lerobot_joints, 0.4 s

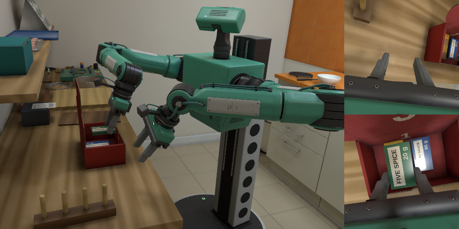R joints 103 10 -93 95 -99 91 -83, 589 56 110, 36 -7 -93, -20 -98 0, 49. L joints 126 69 -120 114 104 -55 36, 582 311 130, 40 -38 -83, -16 -92 35, 49. Torso joints 524. Base. Camera 916 1039 538, -48 -80 -34, -86 50 4
{"right_j1.pos": 102.7, "right_j2.pos": 9.8, "right_j3.pos": -92.5, "right_j4.pos": 95.3, "right_j5.pos": -99.3, "right_j6.pos": 90.9, "right_j7.pos": -83.4, "right_grip.pos": 45, "left_j1.pos": 126.0, "left_j2.pos": 69.3, "left_j3.pos": -119.8, "left_j4.pos": 114.1, "left_j5.pos": 103.8, "left_j6.pos": -55.2, "left_j7.pos": 36.1, "left_grip.pos": 45, "t1.pos": 523.6, "forward.pos": 0.0, "left.pos": 0.0, "turn_left.pos": 0.0}

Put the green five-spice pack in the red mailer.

{"right_j1.pos": 102.5, "right_j2.pos": 8.5, "right_j3.pos": -92.3, "right_j4.pos": 93.9, "right_j5.pos": -99.7, "right_j6.pos": 90.0, "right_j7.pos": -84.9, "right_grip.pos": 43, "left_j1.pos": 126.0, "left_j2.pos": 69.3, "left_j3.pos": -119.8, "left_j4.pos": 114.1, "left_j5.pos": 103.8, "left_j6.pos": -55.2, "left_j7.pos": 36.1, "left_grip.pos": 45, "t1.pos": 523.6, "forward.pos": 0.0, "left.pos": -0.1, "turn_left.pos": 0.0}
